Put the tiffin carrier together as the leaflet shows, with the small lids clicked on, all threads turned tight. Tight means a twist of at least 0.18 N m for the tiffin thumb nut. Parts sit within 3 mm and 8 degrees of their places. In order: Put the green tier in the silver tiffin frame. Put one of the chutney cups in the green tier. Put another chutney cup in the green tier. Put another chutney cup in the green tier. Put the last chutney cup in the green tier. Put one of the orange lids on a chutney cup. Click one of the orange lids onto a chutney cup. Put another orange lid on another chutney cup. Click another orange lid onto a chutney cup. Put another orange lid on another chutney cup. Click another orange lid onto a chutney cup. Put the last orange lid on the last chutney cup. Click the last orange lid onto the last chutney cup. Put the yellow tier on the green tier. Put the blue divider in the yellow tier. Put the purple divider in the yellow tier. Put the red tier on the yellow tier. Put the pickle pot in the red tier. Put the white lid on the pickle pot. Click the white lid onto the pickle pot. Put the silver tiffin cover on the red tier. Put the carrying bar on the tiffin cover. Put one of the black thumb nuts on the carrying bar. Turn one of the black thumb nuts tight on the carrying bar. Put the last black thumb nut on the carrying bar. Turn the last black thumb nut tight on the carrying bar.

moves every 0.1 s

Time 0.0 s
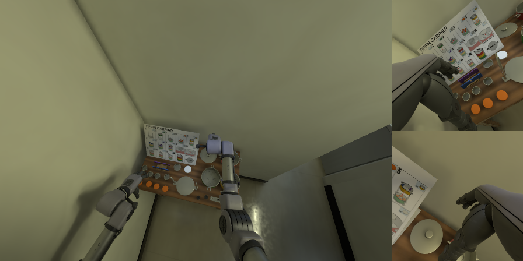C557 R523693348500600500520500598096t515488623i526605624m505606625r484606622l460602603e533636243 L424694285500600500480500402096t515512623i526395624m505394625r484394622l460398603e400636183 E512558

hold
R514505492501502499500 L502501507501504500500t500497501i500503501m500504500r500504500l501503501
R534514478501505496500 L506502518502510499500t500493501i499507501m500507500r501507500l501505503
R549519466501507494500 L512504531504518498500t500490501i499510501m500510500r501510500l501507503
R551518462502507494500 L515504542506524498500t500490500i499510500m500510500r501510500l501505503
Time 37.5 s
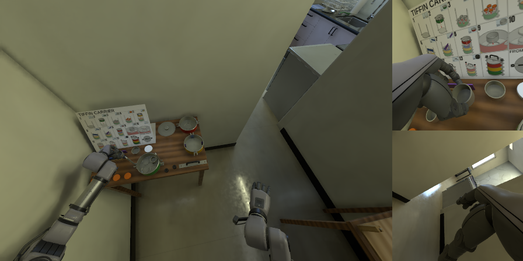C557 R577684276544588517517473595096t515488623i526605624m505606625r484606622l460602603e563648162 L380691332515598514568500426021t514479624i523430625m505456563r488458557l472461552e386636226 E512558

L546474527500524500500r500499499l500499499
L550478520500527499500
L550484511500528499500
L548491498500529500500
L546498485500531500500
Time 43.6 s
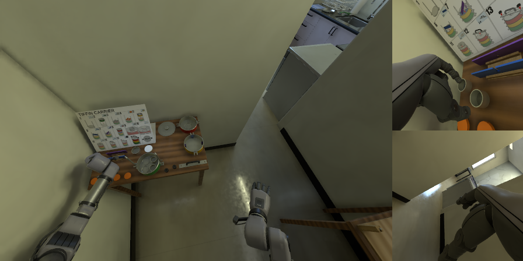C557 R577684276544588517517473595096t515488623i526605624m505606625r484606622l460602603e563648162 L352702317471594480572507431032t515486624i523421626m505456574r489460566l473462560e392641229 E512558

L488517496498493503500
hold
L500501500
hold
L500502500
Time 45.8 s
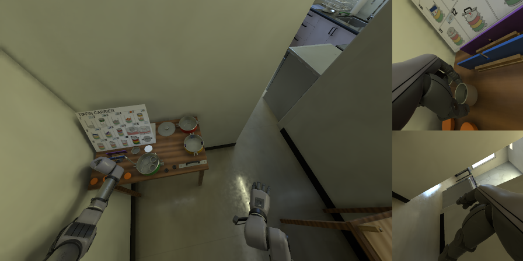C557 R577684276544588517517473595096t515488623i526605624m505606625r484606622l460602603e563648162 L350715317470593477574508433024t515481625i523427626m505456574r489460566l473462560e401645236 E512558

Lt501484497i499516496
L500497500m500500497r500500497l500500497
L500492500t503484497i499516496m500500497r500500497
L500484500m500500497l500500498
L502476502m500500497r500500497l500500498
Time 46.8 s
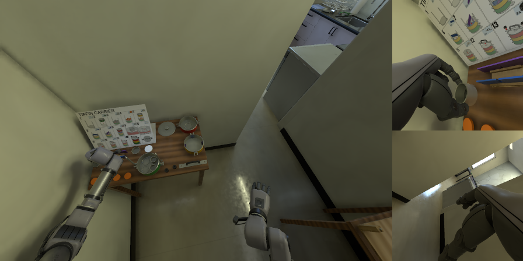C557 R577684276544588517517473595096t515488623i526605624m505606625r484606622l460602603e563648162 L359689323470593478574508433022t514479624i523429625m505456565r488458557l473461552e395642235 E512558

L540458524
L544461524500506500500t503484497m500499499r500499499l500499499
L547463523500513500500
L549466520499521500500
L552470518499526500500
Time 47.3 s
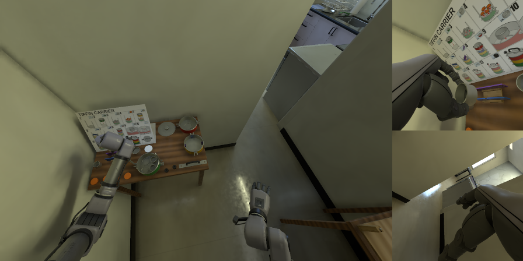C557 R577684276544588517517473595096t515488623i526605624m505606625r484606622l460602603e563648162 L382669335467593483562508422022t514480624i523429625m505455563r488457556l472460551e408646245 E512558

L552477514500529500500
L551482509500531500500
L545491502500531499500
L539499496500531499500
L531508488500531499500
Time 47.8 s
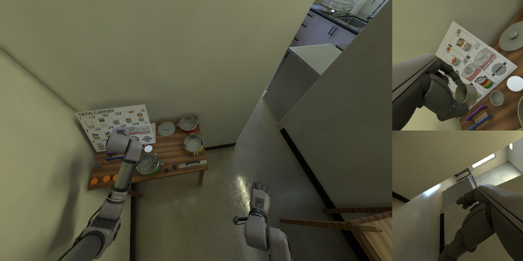C557 R577684276544588517517473595096t515488623i526605624m505606625r484606622l460602603e563648162 L406662340462593502513508401022t514480624i523429625m505455563r488457556l472460551e418651241 E512558

L524516483500531499500
L516522479500531499500
L509526479500531499500
L503528483500529499500
L500533487500525499500
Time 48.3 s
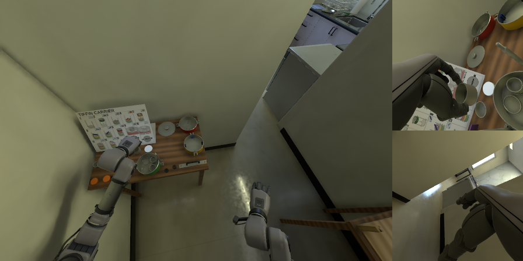C557 R577684276544588517517473595096t515488623i526605624m505606625r484606622l460602603e563648162 L414671332468592520464507407022t514480624i523429625m505455563r488457556l472460551e402648223 E512558

L499545494500515499500
L499556497
L501555499
L500543499
L499523500
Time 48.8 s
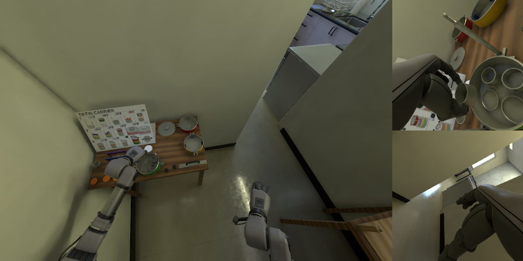C557 R577684276544588517517473595096t515488623i526605624m505606625r484606622l460602603e563648162 L415694330473593525448508415022t514480624i523429625m505455563r488457556l472460551e406649218 E512558

L499508500
hold
hold
L500512500
L500523500
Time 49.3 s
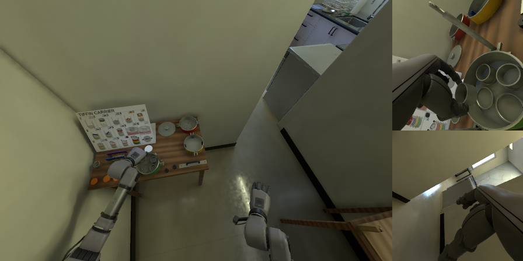C557 R577684276544588517517473595096t515488623i526605624m505606625r484606622l460602603e563648162 L414701330473593525448508415022t514480624i523429625m505455563r488457556l472460551e408650218 E512558

L501526499500500499500
L500522500
L499517500
L500513500
L501509499
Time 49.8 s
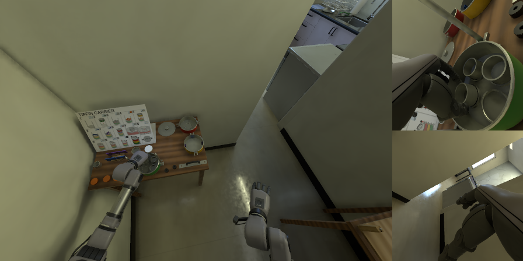C557 R577684276544588517517473595096t515488623i526605624m505606625r484606622l460602603e563648162 L414710330473593526448508415022t514480624i523429625m505455563r488457556l472460551e412652219 E512558

L500506500
hold
hold
Lt505484497l500499500
hold
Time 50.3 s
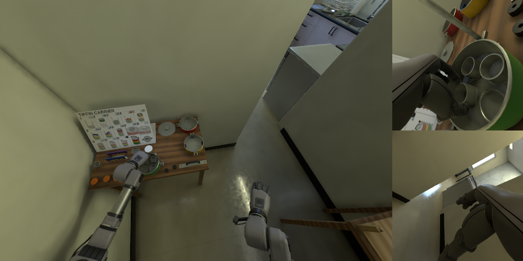C557 R577684276544588517517473595096t515488623i526605624m505606625r484606622l460602603e563648162 L414712330473593526448508415022t515480624i523429625m505455563r488457556l472460551e413652219 E512558

Lt503488498i499512497
Lt500496499i499504499l500501500
L500499499t499500500i500499500
L500498500t500501500
L500495500
L500484500t500501500i500499500
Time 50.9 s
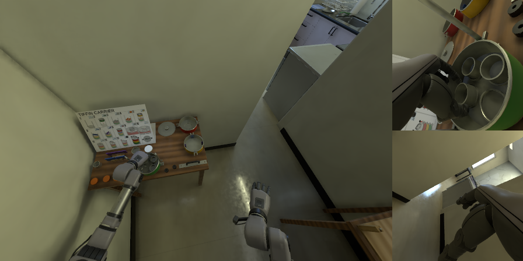C557 R577684276544588517517473595096t515488623i526605624m505606625r484606622l460602603e563648162 L414711330473593525448508415025t514481624i523427626m505455563r488457556l472460551e412652219 E512558

L500471501500499500500t500503500i500497500
L500456503500493500500t500505500i500494500m500501503r500501503l500501502
L499447507500485500500i500496500m500500506r500502506l500501504
L497447514500476500500t501502500m500500506r500503506l501502505
L492456521500471501500t501500500m500500506r500501506l500501505
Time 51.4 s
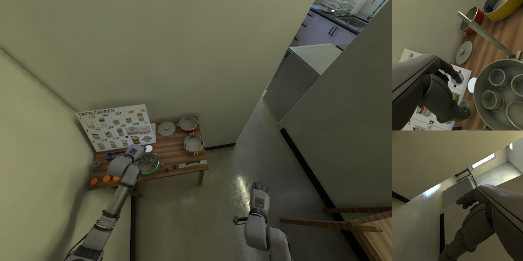C557 R577684276544588517517473595096t515488623i526605624m505606625r484606622l460602603e563648162 L413689333469593520466508407032t514486624i523422626m505456568r489460561l473462555e411651221 E512558

L484469524499469501500m500501505r500500504l500500504
L474479523499469500500m500501504r500500503l500500503
L463488519500468500500
L454494514500468501500
L447500507499469501500
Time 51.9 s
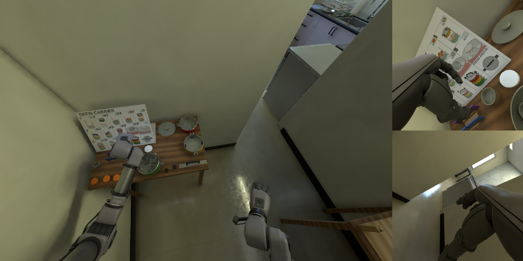C557 R577684276544588517517473595096t515488623i526605624m505606625r484606622l460602603e563648162 L398678342464593500521508402031t515486624i523422626m505457574r489460566l473463559e415651238 E512558

L442504501499469501500
L438508494500469501500
L439512488500471501500
L442516483499475501500
L443520480499479501500
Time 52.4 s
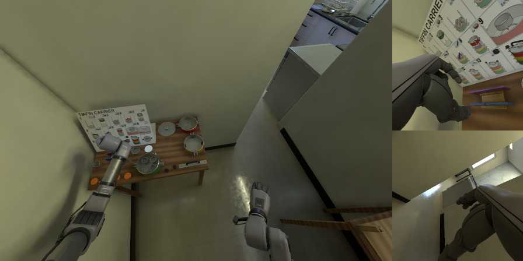C557 R577684276544588517517473595096t515488623i526605624m505606625r484606622l460602603e563648162 L368683337468593481566507425031t515486624i523422626m505457574r489460566l473463559e404644246 E512558

L444524478500487501500
L448527477500495500500
L451533477
L455535481
L462532487
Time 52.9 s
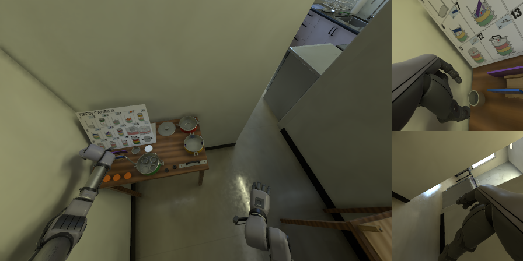C557 R577684276544588517517473595096t515488623i526605624m505606625r484606622l460602603e563648162 L342698325471593477575507434031t515486624i523422626m505457574r489460566l473463559e393639242 E512558

L470526491
L483516496
hold
hold
hold
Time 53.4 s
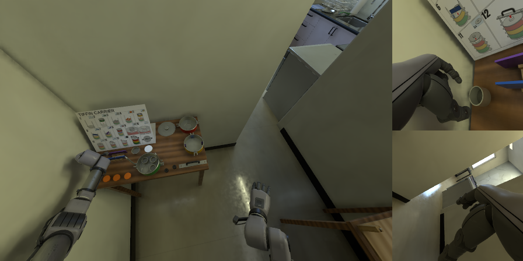C557 R577684276544588517517473595096t515488623i526605624m505606625r484606622l460602603e563648162 L333705323471593477575507434031t515486624i523422626m505457574r489460566l473463559e393638244 E512558

L500511501
L501521502
L502523501
L501519501
L500513500
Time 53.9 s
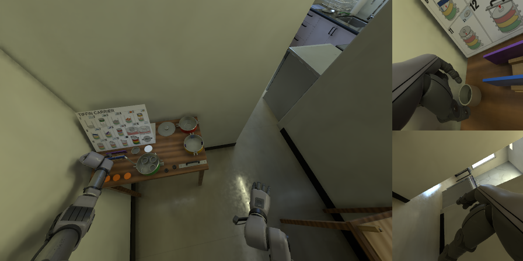C557 R577684276544588517517473595096t515488623i526605624m505606625r484606622l460602603e563648162 L333713323471593477575507434031t515486624i523422626m505457574r489460566l473463559e398639249 E512558

L501508500
L500503500
L499501500
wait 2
Lt500498500i500502500
Lt500495500i499505500
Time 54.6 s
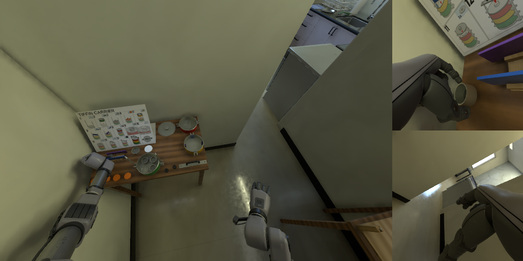C557 R577684276544588517517473595096t515488623i526605624m505606625r484606622l460602603e563648162 L334715323471593477574507434031t515485624i523422626m505457574r489460566l473463559e399639251 E512558

hold
Lt500496500i500505500
Lt500496500i500505500
Lt500499500i500501500
Lt501494499i500506499m500500499r500500499
Lt501487498i499512497m500500497r500500497l500500498
Lt501484497i499515496
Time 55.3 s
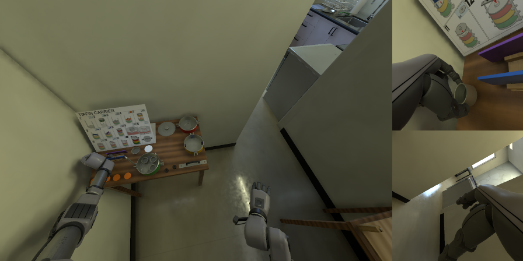C557 R577684276544588517517473595096t515488623i526605624m505606625r484606622l460602603e563648162 L334715323471593477574507434023t515480624i523428626m505457573r489460564l473463559e399639251 E512558

L500497500m500500497r500500497l500500497
L500492500t503484497i499516496m500500497r500500497
L501484501t503484497m500500497l500500498
L503476502m500500497r500500497l500500498
L509464507500499500500t503486497i499513497m500500497l500500498
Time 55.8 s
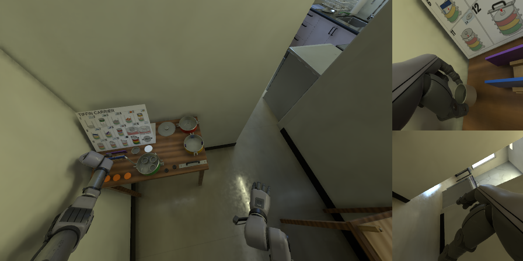C557 R577684276544588517517473595096t515488623i526605624m505606625r484606622l460602603e563648162 L334711323470593477574508434022t514480624i523429625m505457568r489460560l473463555e396639247 E512558

L516456511500498500500t503488498i499511498m500500497r500499497l500499498
L524451515500498500500t503486498i499513497m500500497l500499498
L530450517t502485497i499516496m500499498l500499498
L536452519499498500500t502484497m500499498r500499499
L539454520m500499499l500499499
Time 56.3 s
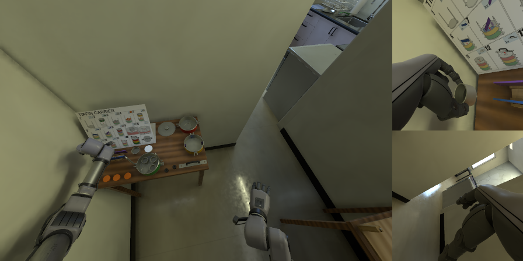C557 R577684276544588517517473595096t515488623i526605624m505606625r484606622l460602603e563648162 L346685331470593477576508436022t514480624i523429626m505456563r488459557l473461552e393637245 E512558

L544457520500498499500r500498499
L545460519500498500500
L548465517499498500500
L551467516499498500500
L554471513500498500500
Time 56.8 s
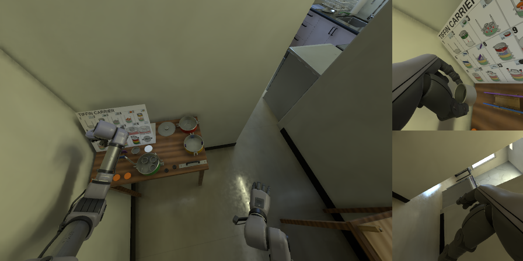C557 R577684276544588517517473595096t515488623i526605624m505606625r484606622l460602603e563648162 L370665340471593476578508438022t514480624i523429626m505455563r488457556l472461551e407641257 E512558

L557476509500498500500
L559484504499498499500
L560491498499498499500
L559502489500497500500
L553513479500497500500
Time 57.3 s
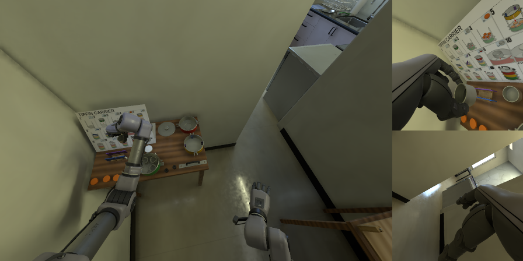C557 R577684276545588517517473595096t515488623i526605624m505606625r484606622l460602603e563648162 L401658341473593475581508441022t514480624i523429626m505455563r488457556l472461551e432645264 E512558

L544526470499497500500
L534535464499497500500
L520543462
L512548462500498499500t503489498i499512497l500499499
L504552467500497499500t503493499i499508498
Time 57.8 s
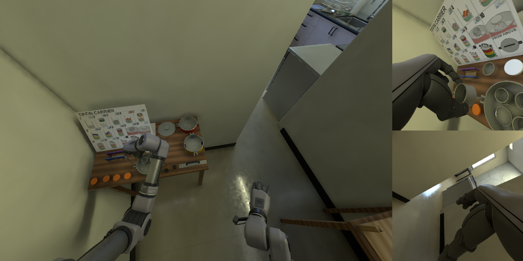C557 R577684276544588517517473595096t515488623i526605624m505606625r484606622l460602603e563648162 L417676324474593473583508445022t514480624i523429626m505455563r488457556l472460551e446653245 E512558

L500553473l500499500
L499549482499498500500m500500501r500500501l500500501
L499540490t501491499
L499523497i499509498
L499508500t500489498i499510498
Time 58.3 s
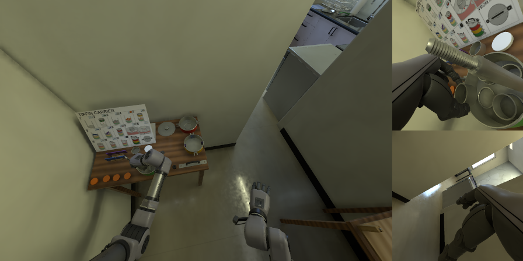C557 R577684276544588517517473595096t515488623i526605624m505606625r484606622l460602603e563648162 L417698315475593472585507447023t516481625i523429625m505455564r488457557l472460551e445656234 E512558

Lm500500499r500500499
Lt501489498l500500499
Li499511498
hold
L500506500
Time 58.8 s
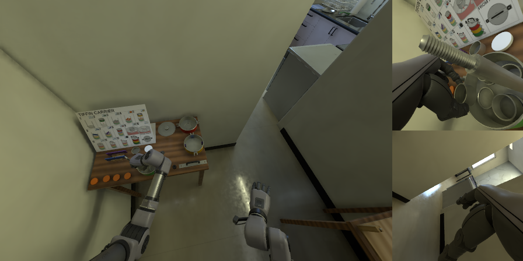C557 R577684276544588517517473595096t515488623i526605624m505606625r484606622l460602603e563648162 L417698316475593472585507447023t515480624i523429626m505455563r488457556l472460551e445656235 E512558

L501517501501500499500
L501524501
L500524501
L500520501t502489498i499512497
L500515500t502488498
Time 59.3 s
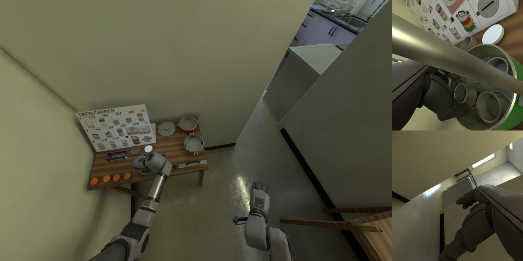C557 R577684276544588517517473595096t515488623i526605624m505606625r484606622l460602603e563648162 L417709316476593473585507447023t515480624i523429626m505455563r488457556l472460551e445656235 E512558

L501511500
L500507500t502490499i499510498
L500504500t502493499i499507499
Lm500500501r500500501l500500501
Lt502491498i499508498
Lt502489498i499510497
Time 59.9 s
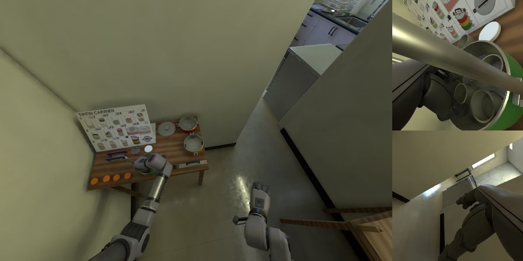C557 R577684276544588517517473595096t515488623i526605624m505606625r484606622l460602603e563648162 L417712316476593473585507447023t515480624i523429625m505455564r488457557l472460551e445656235 E512558

Lt502488498i499511497
L500500500t501494499i499506499
Lt500501500i500500501
L500499500i500499500
L500497500t500501500
L500490500t500501500i500499500
L500479500t500501500i500499500
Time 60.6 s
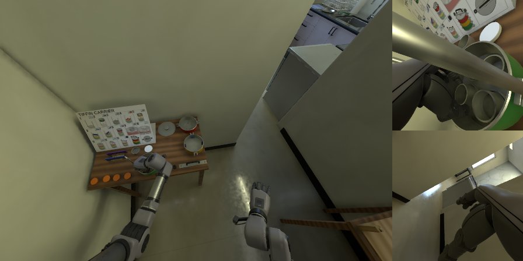C557 R577684276544588517517473595096t515488623i526605624m505606625r484606622l460602603e563648162 L417710316476593473585507447026t514482624i523427626m505455564r488457557l472460551e445656235 E512558

L500465497t500505500i500495500
L500452493t500504500i500494500m500501505r500502504l500502504
L499447483i500496500m500500506r500501505l500501504
L496451470m500500506r500501505l500501505
L490462458t501500500m500500505r500501505l500501504
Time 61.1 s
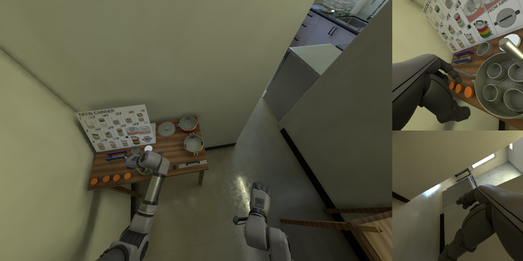C557 R577684276544588517517473595096t515488623i526605624m505606625r484606622l460602603e563648162 L416687309476593474585507447032t514486624i523422626m505456570r488458562l473461556e445657229 E512558

L482475451499500501500m500501504l500501503
L472487451r500501503l500501502
L462500456
L453508465m500500501
L448514476
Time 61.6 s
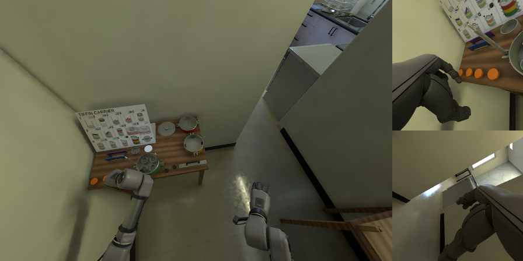C557 R577684276544588517517473595096t515488623i526605624m505606625r484606622l460602603e563648162 L404681288475593473584507447032t515486624i523422626m505457574r489460566l473463559e425654207 E512558

L446518488
L445521497
L444523505
L446522512500499501500
L448521517
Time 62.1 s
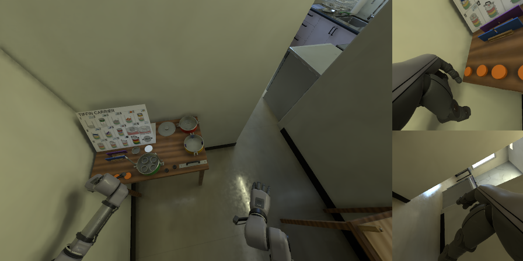C557 R577684276544588517517473595096t515488623i526605624m505606625r484606622l460602603e563648162 L373693285475593472585507447032t515486624i523422626m505457574r489460566l473463559e392639205 E512558

L448522522
L449522523
L450523524
L454523519
L463520511
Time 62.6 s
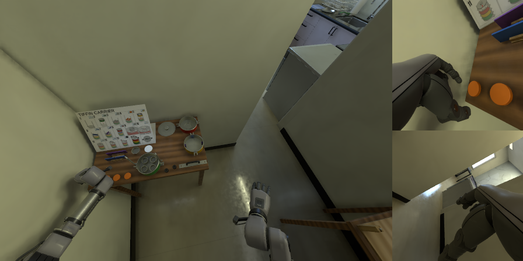C557 R577684276544588517517473595096t515488623i526605624m505606625r484606622l460602603e563648162 L348703295475593472585507448032t515486624i523422626m505457574r489460566l473463559e385636217 E512558

L475515504
L488508501
L498502501
hold
hold
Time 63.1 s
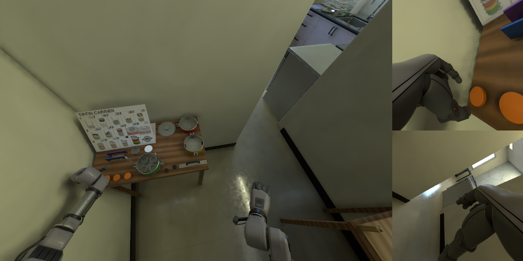C557 R577684276544588517517473595096t515488623i526605624m505606625r484606622l460602603e563648162 L339708296475593472585508448032t515486624i523422626m505457574r489460566l473463559e385636220 E512558

hold
hold
L501501500
hold
L501500500
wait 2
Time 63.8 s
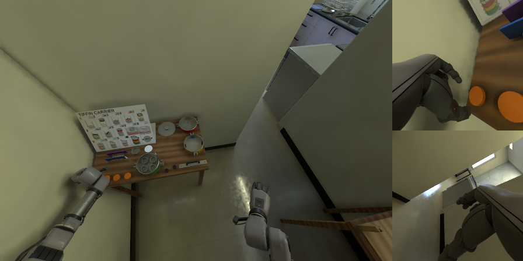C557 R577684276544588517517473595096t515488623i526605624m505606625r484606622l460602603e563648162 L339708296474593473585508448032t515486624i523422626m505457574r489460566l473463559e385636220 E512558

L499511500
L499521501
L501524501
L501519500
L500512500
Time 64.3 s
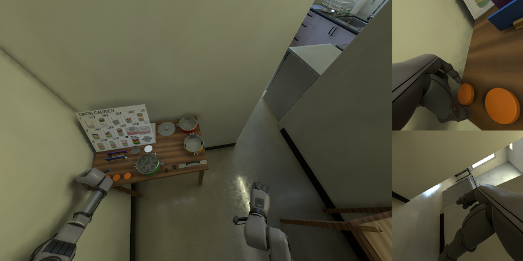C557 R577684276544588517517473595096t515488623i526605624m505606625r484606622l460602603e563648162 L339717296475593472585508448032t515486624i523421626m505457574r489460566l473463559e391641224 E512558

L500508500
L500504500
hold
hold
Lt500498500i500502500
Lt500495500i499505500
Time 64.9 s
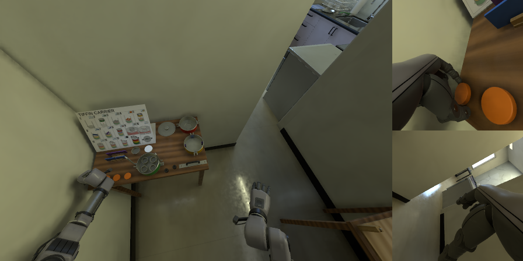C557 R577684276544588517517473595096t515488623i526605624m505606625r484606622l460602603e563648162 L339718297475593472585508448031t515486624i523423626m505457574r489460566l473463559e392642224 E512558

hold
Lt500495500i499505500
Lt501496500i500506500
Lt501496500i500506500
Lt501500500i500501500
Lt501493499i500506498m500500499r500500499
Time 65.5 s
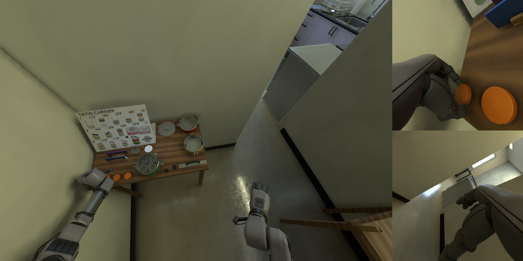C557 R577684276544588517517473595096t515488623i526605624m505606625r484606622l460602603e563648162 L339719296475593472585508448024t514482624i523430626m505457574r489460566l473463559e392642224 E512558

Lt501486498i499513497m500500497r500500497l500500498
Lt502482496i499517495
Lt502485497i499513496m500500497r500500497l500500497
L500497500t502491499i499508498m500500497r500500497
L501493500t502494499i499506498m500500497l500500498
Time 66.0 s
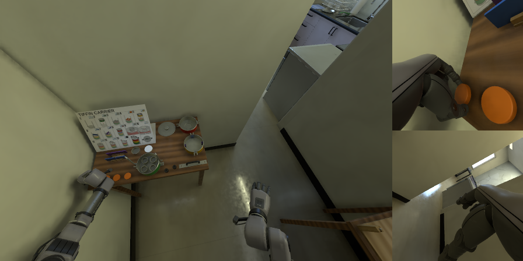C557 R577684276544588517517473595096t515488623i526605624m505606625r484606622l460602603e563648162 L339719296475593472585508448021t513480624i522431625m505457571r489460562l473463556e392641224 E512558

L505487497m500500497r500500497l500500498
L512483492t502493499m500500497l500500498
L525479486m500500497r500499497l500499498
L537476481t502491499i500508499m500500497l500499498
L546474479t502489498i499510498
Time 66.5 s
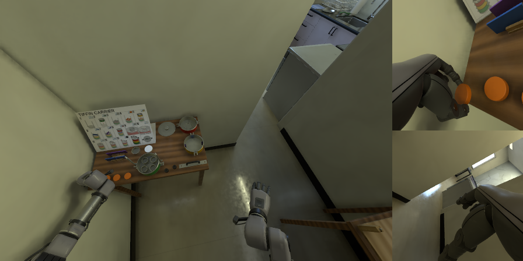C557 R577684276544588517517473595096t515488623i526605624m505606625r484606622l460602603e563648162 L349709292474593473585508448022t514481624i523430625m505457565r488459558l473462553e388638214 E512558

L550475479t502487498i499512497m500499498r500499499l500499498
L554476482t502486497i499514496
L556477485t502484497i499515496m500499499r500499499l500499499
L557479490t502483497i499516496r500499499l500499499
L559479495
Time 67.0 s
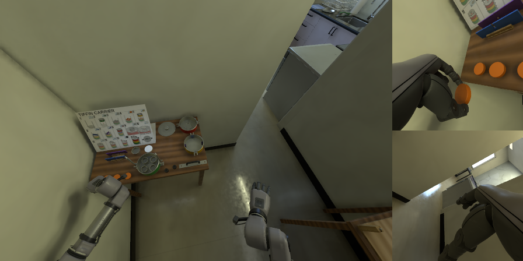C557 R577684276544588517517473595096t515488623i526605624m505606625r484606622l460602603e563648162 L377696283474593473585508448022t514480624i522431625m505455563r488458556l472460551e398643202 E512558

L558482503t503484497
L559484509
L558487519
L554491528
L546497539
